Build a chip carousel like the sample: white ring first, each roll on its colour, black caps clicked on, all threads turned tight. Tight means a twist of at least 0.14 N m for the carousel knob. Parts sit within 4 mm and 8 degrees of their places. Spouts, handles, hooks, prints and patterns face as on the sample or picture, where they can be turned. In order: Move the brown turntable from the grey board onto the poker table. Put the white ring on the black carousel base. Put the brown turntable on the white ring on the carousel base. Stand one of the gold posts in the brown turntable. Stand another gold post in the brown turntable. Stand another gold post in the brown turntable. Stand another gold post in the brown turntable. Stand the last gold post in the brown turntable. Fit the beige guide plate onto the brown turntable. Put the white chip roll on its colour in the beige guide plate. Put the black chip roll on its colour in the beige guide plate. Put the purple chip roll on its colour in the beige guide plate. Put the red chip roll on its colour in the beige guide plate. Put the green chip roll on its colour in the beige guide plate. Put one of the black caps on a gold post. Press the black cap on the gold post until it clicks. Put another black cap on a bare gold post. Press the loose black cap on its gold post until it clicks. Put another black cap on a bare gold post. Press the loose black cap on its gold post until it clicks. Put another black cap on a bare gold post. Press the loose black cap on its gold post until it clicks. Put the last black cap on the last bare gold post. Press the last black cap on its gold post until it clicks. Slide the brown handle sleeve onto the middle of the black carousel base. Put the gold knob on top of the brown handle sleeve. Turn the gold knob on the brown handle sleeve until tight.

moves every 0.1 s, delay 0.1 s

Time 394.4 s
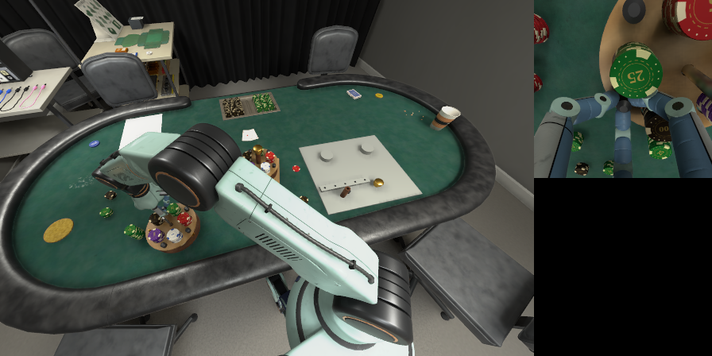C556 R401656322498600505457504410012t500486646i513507646m488507646e474554291

Rt500493500i506504500m494504500
hold
Rt500496501m496502501
R500499500i503503501
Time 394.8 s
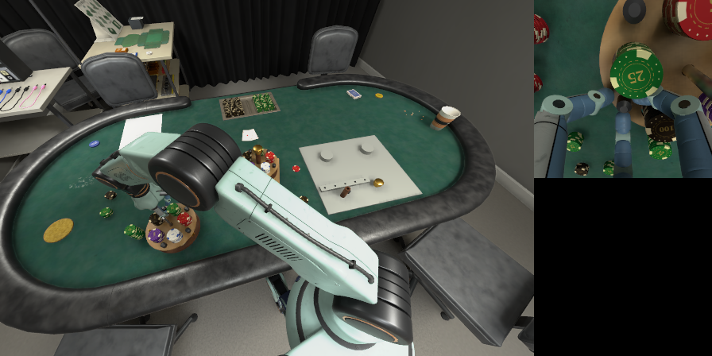C556 R401656322498600505457504410026t500479646i518510646m482510646e474554291

R500494500498501499500
R500489500497501498500i501501501
R500488500496500499500i499499500
R500490500497500499500
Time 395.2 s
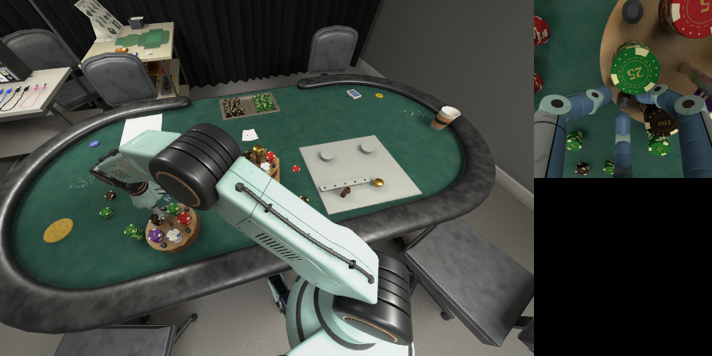C556 R401653322499600502456502410030t500478647i521513647m481511647e475554291

R500494500
hold
hold
Rt500505500i496497500m504498500
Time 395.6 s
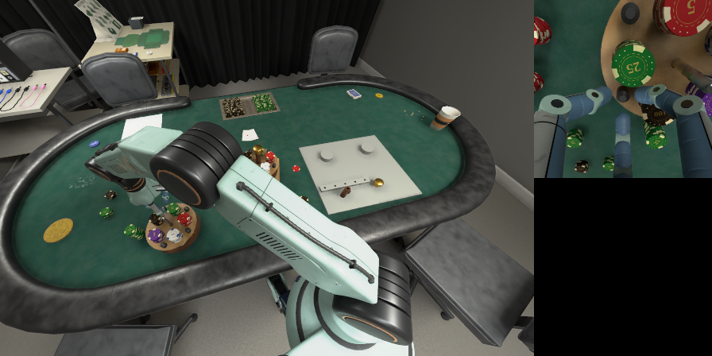C556 R401651322500600500456500410029t500478647i520512646m481511647e475554291

hold
Rt500505500i496498500m505498500
Rt500505500i496498500m505497500
Rt500505500i496498500m505497500
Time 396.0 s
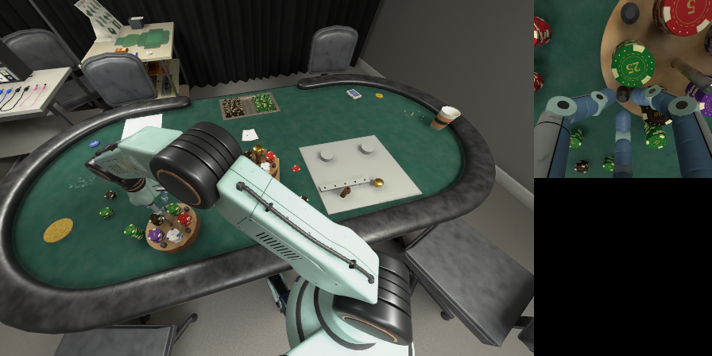C556 R401651322500600500456500410018t500484647i515509647m486509647e475554291

Rt500505500i496498500m505497500
Rt500505500i496497500m505497500
Rt500505500i496497500m505497500
Rt500505500i496497500m505497500
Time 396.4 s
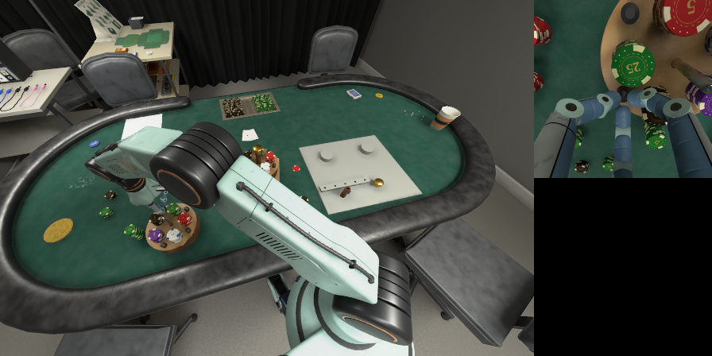C556 R401651322500600500456500410006t500490647i511506647m491505647e475554291

Rt500505500i495498500m505497500
R500501500t500504500i495498500
R500505501i495497500
R500509501t500505497i495497497m507496496
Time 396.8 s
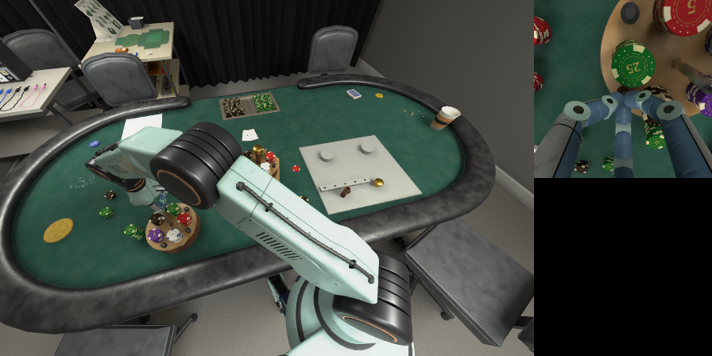C556 R401652322500600500456500410000t500493648i508504648m493504648e474554292

R500512501t500509496i491495495m511493494
R500515500i491495494
R500518501t500508496
R501521501
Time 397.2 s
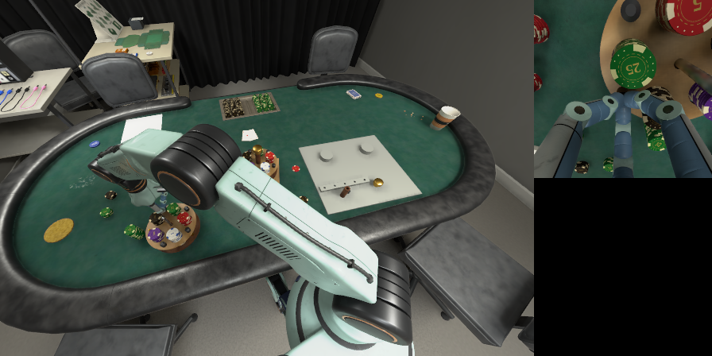C556 R400653322499600501456500410000t500494647i508504647m493504648e473556292

R501522500
hold
hold
R501510500
R502497500
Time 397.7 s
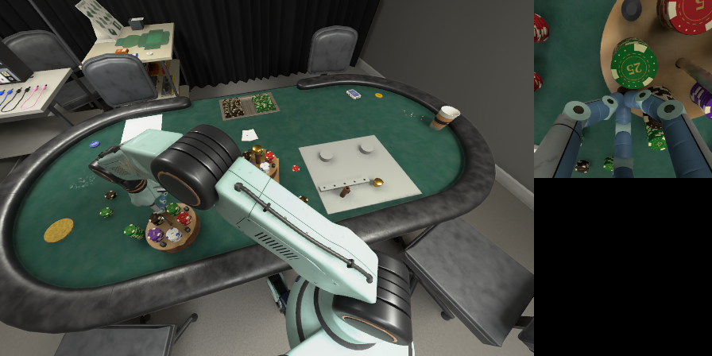C556 R400653322499600501456500410000t500494647i508504647m494504648e473555292

R504478501t500502498i495498497m505497496
R510462502t500492499i505503499m495502498
R527465504t500485500i511506500m488506499
R543478506499501500500t500486500i511507500m488507499
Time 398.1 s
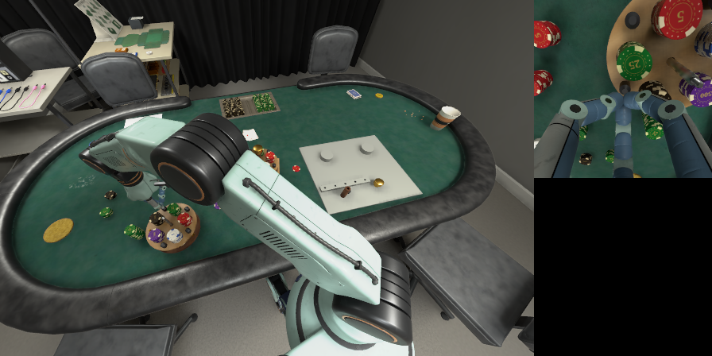C556 R406641323500600501456500410008t500487646i511506646m491505646e480546291

R551491508499503500500
R553499509500503499500m495503500
R553503508500503499500
R553504508500503499500
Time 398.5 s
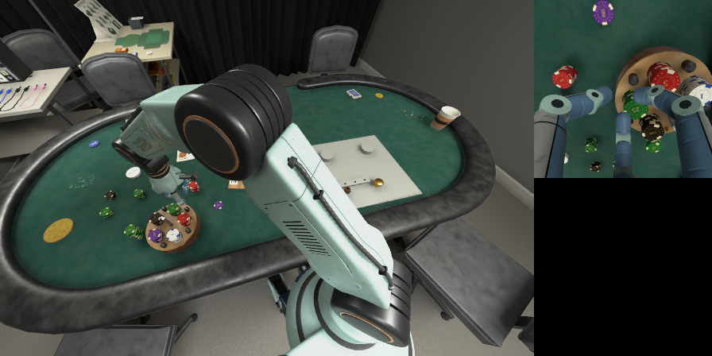C556 R429640326499600500452500412027t500478647i518511646m482511646e495532292

R554504508500503499500
R553504508500503499500
R554504508500503499500
R553504508500502499500
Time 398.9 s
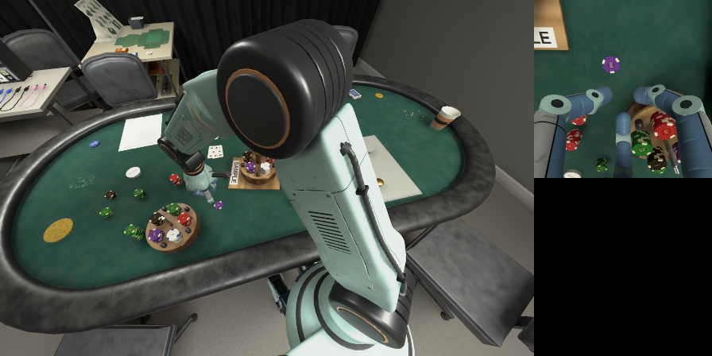C556 R452641329499600500448500415028t500478647i519511646m481511646e507524291

R554504509500503500500
R554504509500503500500
R553504508500503499500
R553504508500503499500
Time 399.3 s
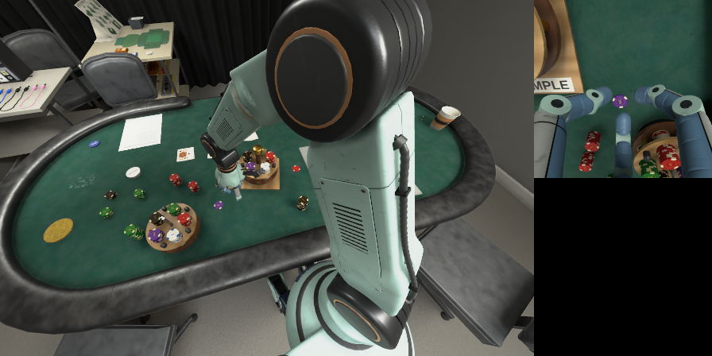C556 R476643333499600500445500417028t500478647i519511646m481511646e518518290

R553504508500503499500
R554504508500503499500
R555504509500503499500
R553504508500503499500
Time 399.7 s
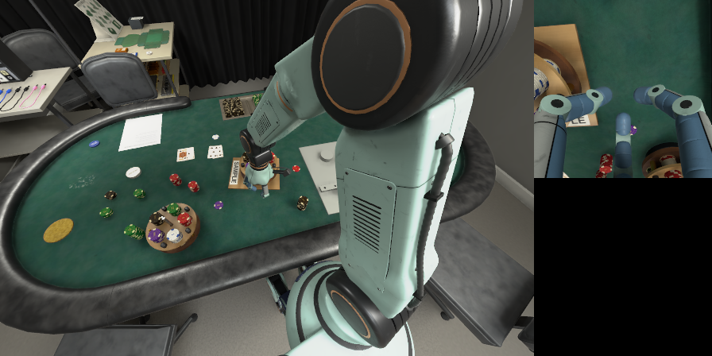C556 R499645336499600500441499419028t500478647i519511646m481511646e527515290

R553504508500503499500
R553504508500503499500
R553504509500503499500
R554504509500503499500
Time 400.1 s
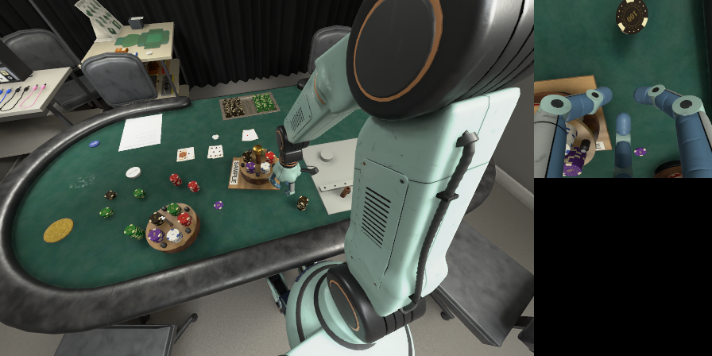C556 R520647339499600500438499422028t500478647i519511646m481511646e533514290

R554504508500503499500
R554504508500503499500
R553504509
R553505509500502499500
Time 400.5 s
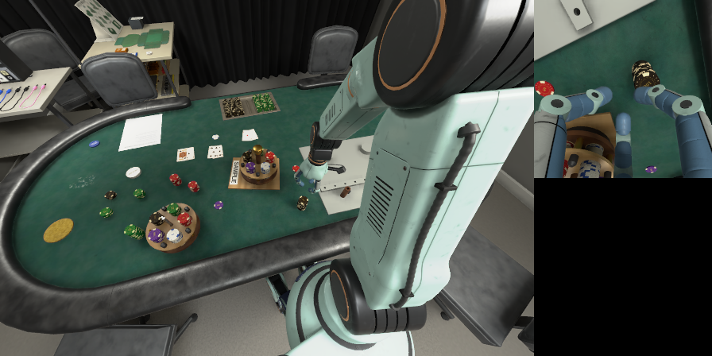C556 R546649343499600500434499425028t500478647i519511646m481511646e541515294

R553505509500503499500
R554504509501503499500
R555505509501503500500
R554506508500503499500
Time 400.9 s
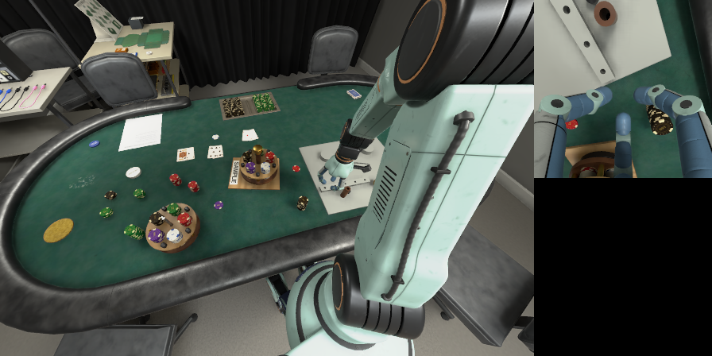C556 R569651346499600500431499428028t500478647i519511646m481511646e551518299

R550508508500503499500
R546511507500503499500
R535516506
R525520505
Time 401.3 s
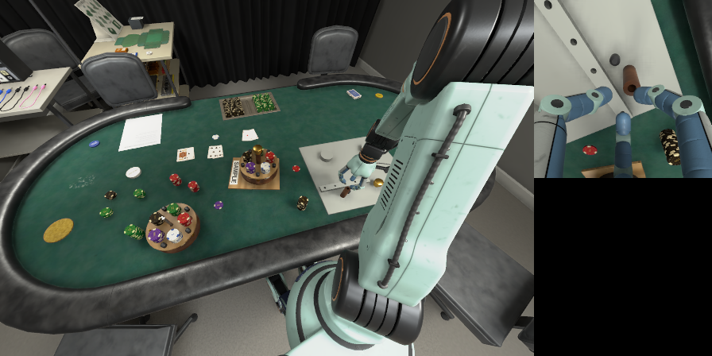C556 R588655349499600500428499430028t500478647i519511646m481511646e561523306

R513519503
R506516501
R501509500
hold
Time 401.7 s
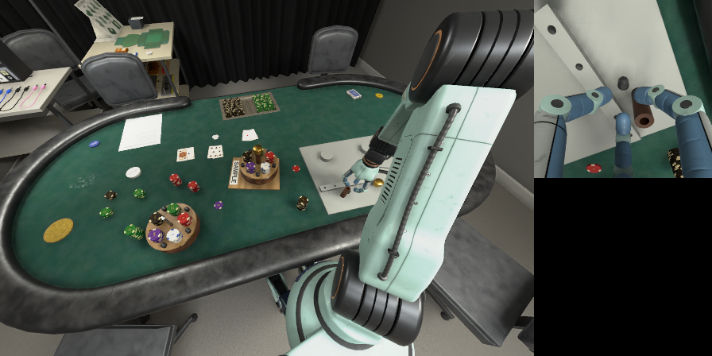C556 R592662349500600500428500430028t500478647i519511646m481511646e564527310

hold
hold
R500509500
R500518500
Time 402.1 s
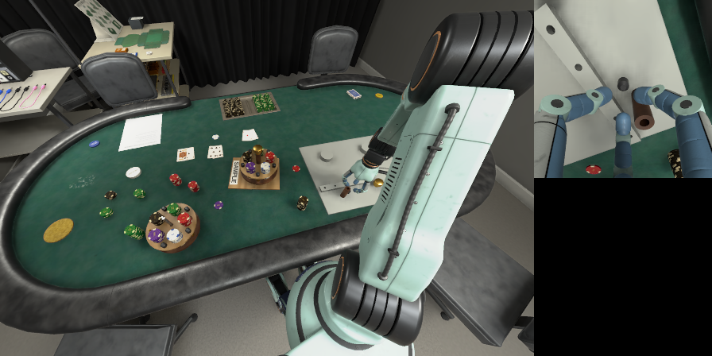C556 R592663349500600500428500430028t500478647i519511646m481511646e565528311

R499521501499501499500
R499519501
R500516500
R500513500
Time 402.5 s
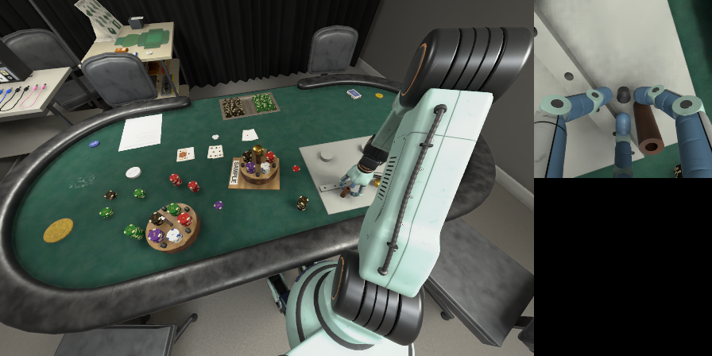C556 R592672349501600499428500431028t500478647i519511646m481511646e567533317

R500507500
hold
hold
Rt500505500i496497500m504497500
Ri492495500m508495500
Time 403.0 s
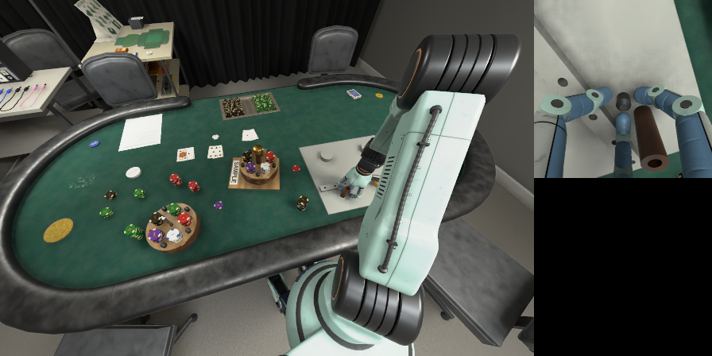C556 R592673350501600499428500431028t500478647i519511646m481511646e567535318

Rt500505500i496498500m504498500
Rt500505500i496498500m504498500
Rt500505500i497498500m503498500
Rt500511495i485491492m515491492
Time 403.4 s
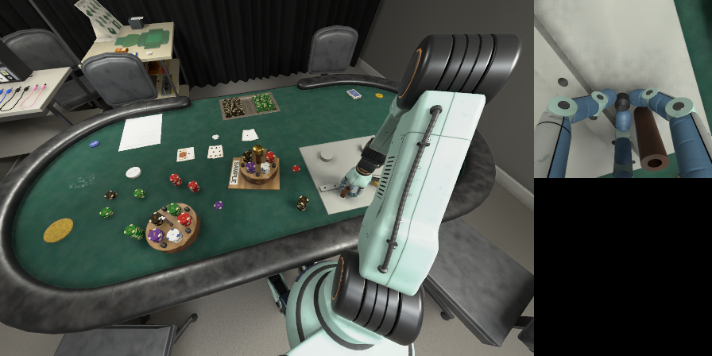C556 R592673350501600499428500431015t500484647i513508647m487508647e567535318

Rt500521487i473484479m527484479
Rt500523484i470483475m530483475
R500499500t500520488i475485481m525485481
R500494500t500519489i477486483m524486482
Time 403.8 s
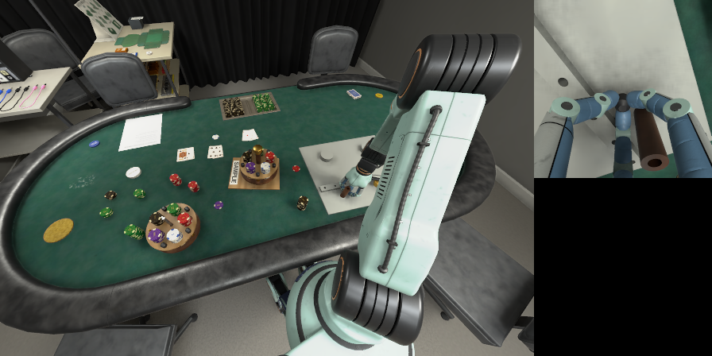C556 R592673350501600499428500431010t500486646i510506645m489507646e567535318

R500488500t500520487i475485480m526485479
R500482500t500521487i474484480m527485479
R500479499500500501500
R501480499t500523486i473484478m528484477
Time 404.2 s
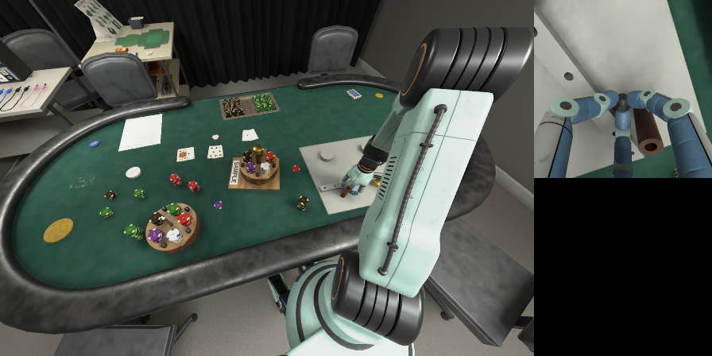C556 R592667350501600499428500431010t500486645i511506645m489506645e565530313

R501486500i472484478m529484477
R500492500500499500500
hold
hold
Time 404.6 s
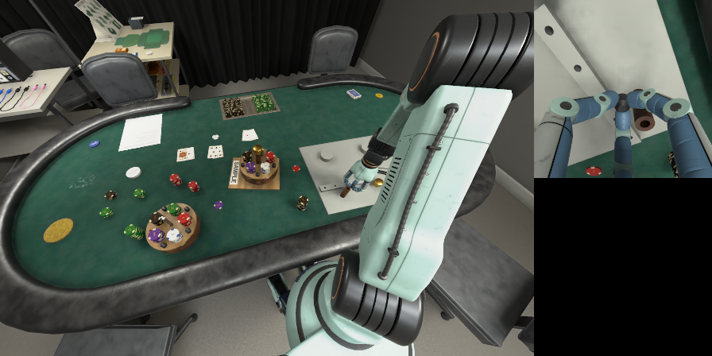C556 R592662349500600500428500430010t500486645i510506645m489506645e564527311

hold
R497489499
R491478498
R475474494500502500500
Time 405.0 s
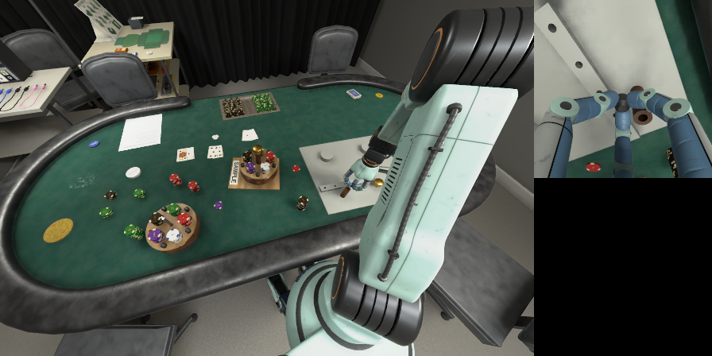C556 R590657349500600500428500430010t500486645i510506645m489506645e562525307

R461476490
R451483488500503500500
R447490487500504501500
R446494487500504501500
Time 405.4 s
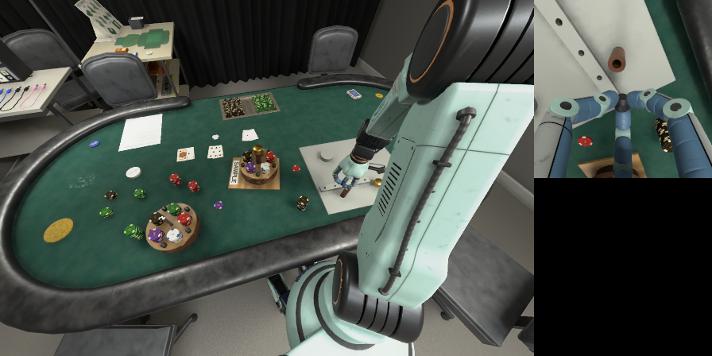C556 R571650344500600500425500434010t500486645i510506645m489506645e551517298

R447495487499503501500
R446495487499503501500
R445495487500504501500
R446495486500504501500
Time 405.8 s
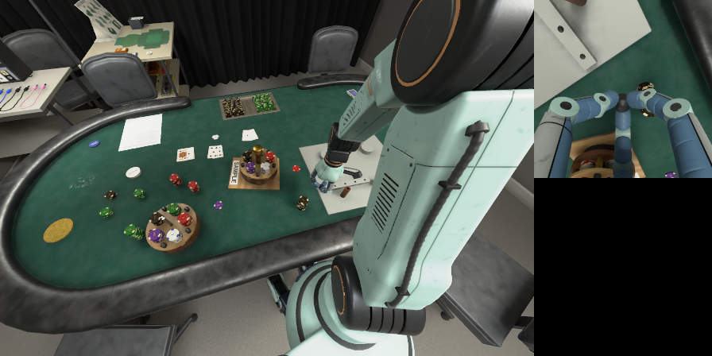C556 R547648339500600500422500438010t500486645i510506645m489506645e542513290

R446494486499504501500
R446494487499504501500
R446495487499504501500i473483479
R445495487500503501500
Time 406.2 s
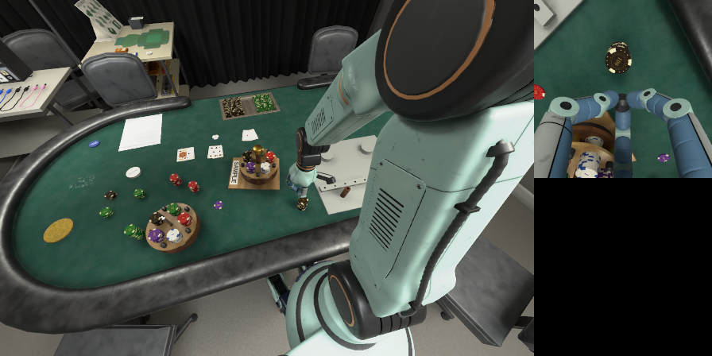C556 R527645333500600499419500442010t500486645i510506645m489506645e537512286

R445495487500503501500
R445495486499504501500
R445495487499504501500
R444495487500504501500
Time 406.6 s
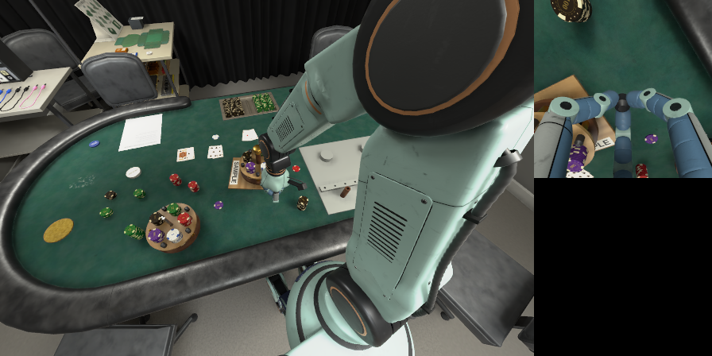C556 R501643327500600499415500447010t500486645i511506645m489506645e530512283

R444495487500504501500
R444495486499504501500
R445496487499504501500
R445496487500504501500
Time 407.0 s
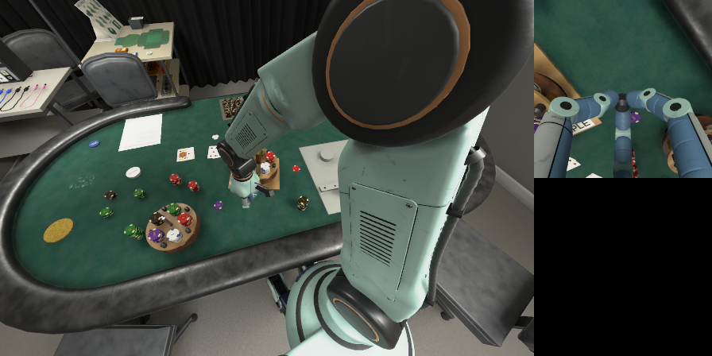C556 R480641322500600499413500451010t500486645i511506645m489506645e524514284

R444495486500504501500
R445495486499503501500
R446496487499503501500
R445495487499504501500
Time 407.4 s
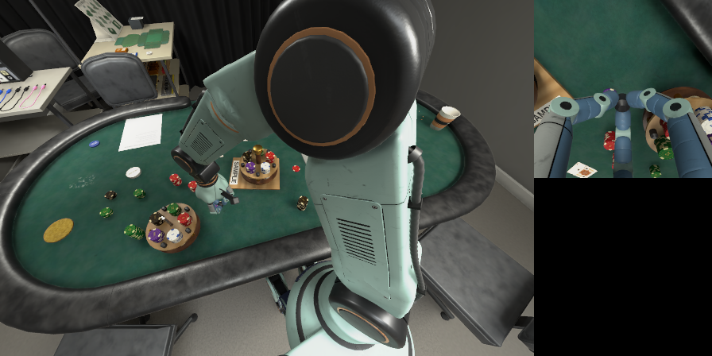C556 R454638316500600499410499457010t500486645i511506645m489506645e510519285

R445495486500504500500t500522486m528483477
R447496486500503500500
R446495486500503501500
R447495487500504501500
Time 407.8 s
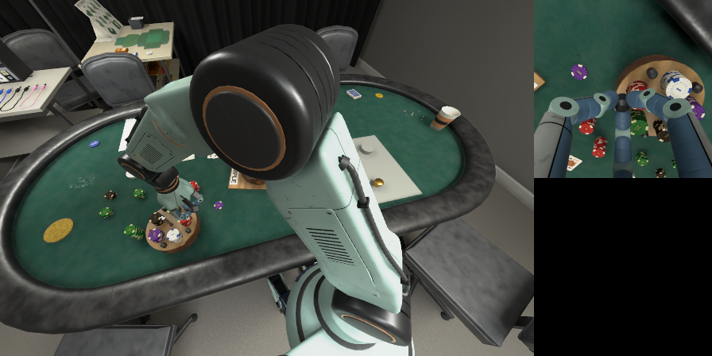C556 R430636310500600499408500462010t500486645i511506645m489506645e497526284

R446495487500504501500
R447497487499504501500
R448499486499504501500
R455504489
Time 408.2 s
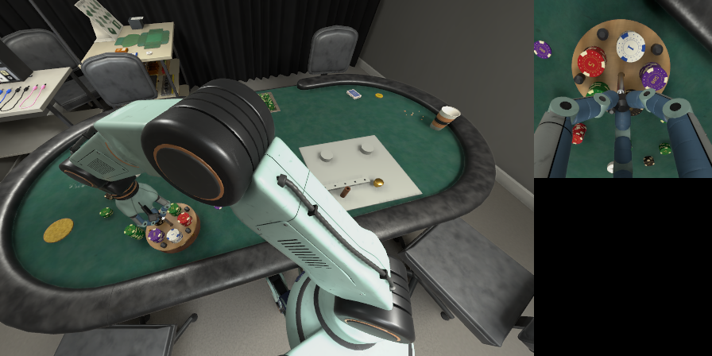C556 R407634304500600498405499468010t500486645i511506645m489506645e483538283

R464511491500502501500
R475520494
R485526496
R493523499
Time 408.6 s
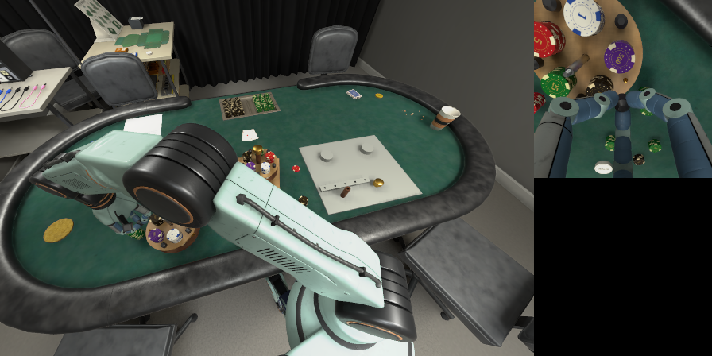C556 R395642301500600498405499469010t500486645i511506645m489506645e473549282

R498517500
R501509500
hold
hold
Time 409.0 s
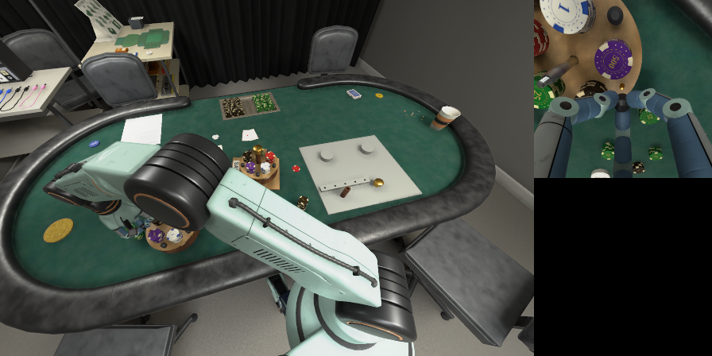C556 R394646301499600498405499469010t500486645i511506645m489506645e472551282

hold
R500506501500501500500
R499511501t500523486i473483478m529483476
R499514500500501500500
R500514500
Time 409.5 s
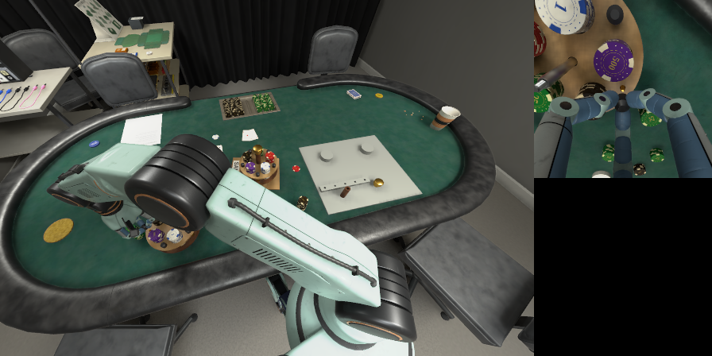C556 R394649301499600498405499470010t500486645i511506645m489506645e471553283

R500512500
R500509500
R500508500
R500507500
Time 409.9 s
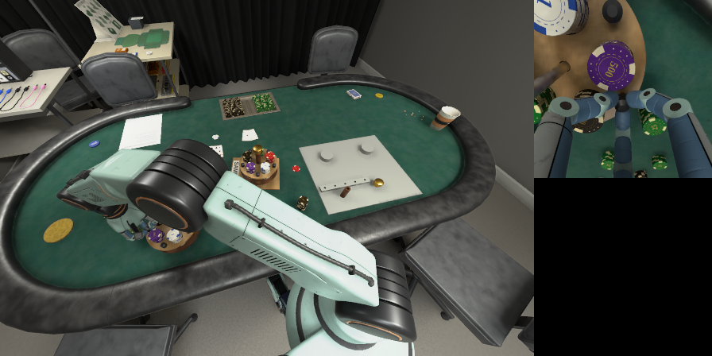C556 R394654301499600498404499471010t500486645i511506645m489506645e470555283

R500505500
hold
hold
Rt500517490i479487485m522486483
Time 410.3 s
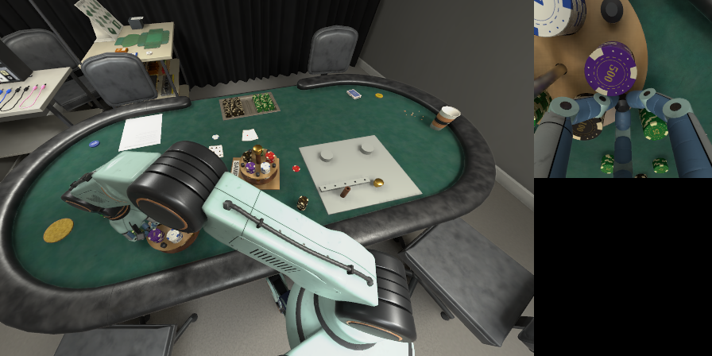C556 R394656301499600498404499471010t500486645i511506645m489506645e470556283

Rt500506497i492495496m508495496
Rt500499500i501500500m499500500
Rt500497500i503502500m498502500
Rt500495500i504502500m496502500
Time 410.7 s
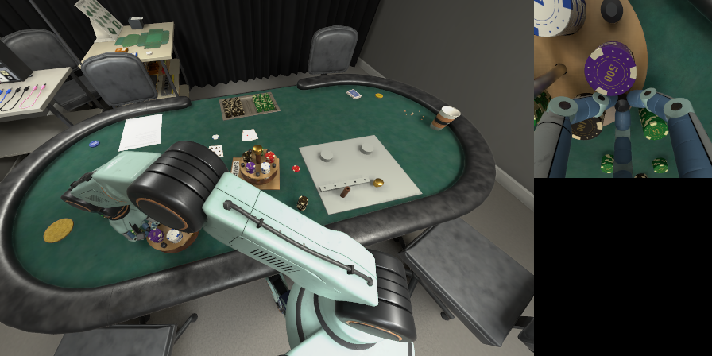C556 R394656301499600498404499471014t500484646i513507646m487507646e470555283

Rt500494500i506504500m494504500
Ri506503501m494504501
Rt500498501m496502501
R500499500t500499501
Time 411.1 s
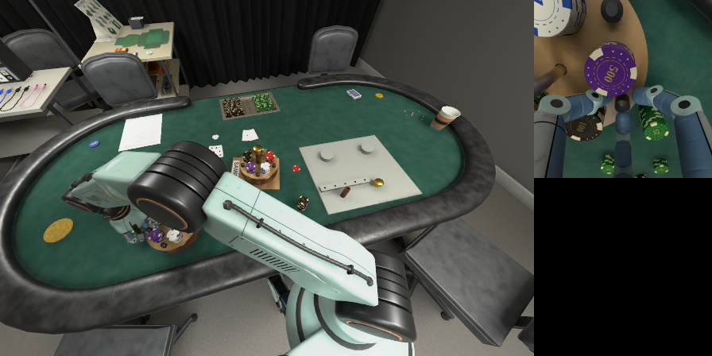C556 R394656301499600498404499471027t500478646i519510646m481511646e470556283

R500494500
R500488500501500500500
R500487500502500500500
R501491500502500499500
